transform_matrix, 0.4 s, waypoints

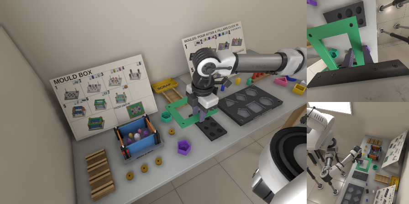R 544 -25 143, 0 0 -100, -100 0 0, 27. Base. Camera 237 259 597, 70 -25 -67, -43 -90 -11
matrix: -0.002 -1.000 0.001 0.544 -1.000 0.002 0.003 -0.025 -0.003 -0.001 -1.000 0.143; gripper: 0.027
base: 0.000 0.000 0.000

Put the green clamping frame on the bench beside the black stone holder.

matrix: 0.007 -1.000 -0.002 0.525 -1.000 -0.007 -0.002 -0.104 0.002 0.002 -1.000 0.118; gripper: 0.000
